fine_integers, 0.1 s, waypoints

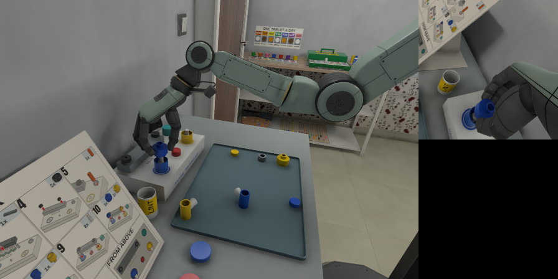R 782 2 933, 0 0 -100, 87 49 0, 35, tips 20 28 149, 31 82 150, 9 82 150, -13 52 67. Base. Camera 581 572 1291, 10 -87 -49, -99 -13 4
78204,151,93295,15867,27111,17,3464,1984,2816,14866,3091,8165,14978,857,8214,14996,-1346,5209,6737,0,0,0

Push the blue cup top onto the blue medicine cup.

78193,142,93119,15780,27156,34,2087,1997,3835,14679,3033,7761,14887,837,7685,14816,-1344,5124,6772,-15,0,4
